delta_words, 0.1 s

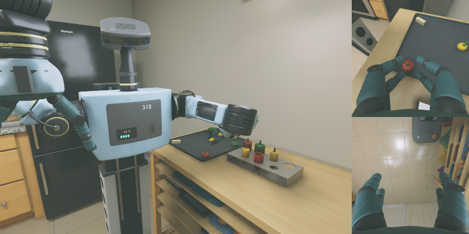R -209 111 265, 0 100 0, 84 0 54, 112, tips 19 -66 131, 19 66 131, -19 66 131, -19 -66 131. L 200 353 942, -58 67 47, 62 -1 79, 21, tips 19 19 132, 19 -18 131, -19 -19 131, -19 18 132. Base. Camera 1330, 0 23 97, 100 1 0

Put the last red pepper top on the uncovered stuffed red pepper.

R right 0 L left 34 down 8 away 19 tipnear 2 ccw 2 tipright 2 open 1t500501499i500499500m500500500r500500500 B500500500
